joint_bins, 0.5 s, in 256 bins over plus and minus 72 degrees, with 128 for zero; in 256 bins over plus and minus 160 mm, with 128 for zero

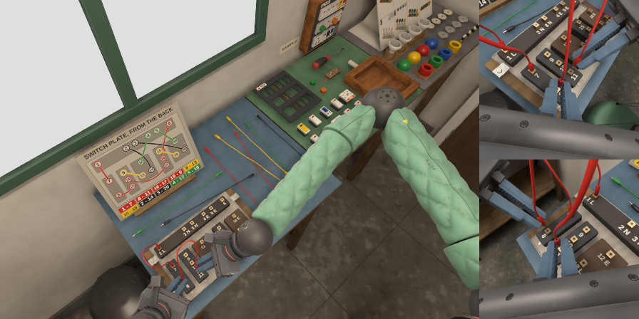R joints 93 27 -101 124 -127 46 50, 619 168 92, 32 63 -71, 89 -45 0, 7. L joints 121 71 -134 132 -85 28 -10, 620 235 92, 33 -63 -71, -89 -46 0, 7. Torso joints 581. Base. Camera 394 245 1028, 38 -35 -86, -66 -75 2

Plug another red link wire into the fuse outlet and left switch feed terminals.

126 128 127 127 125 128 129 0 117 130 137 128 123 129 129 0 129 128 128 128
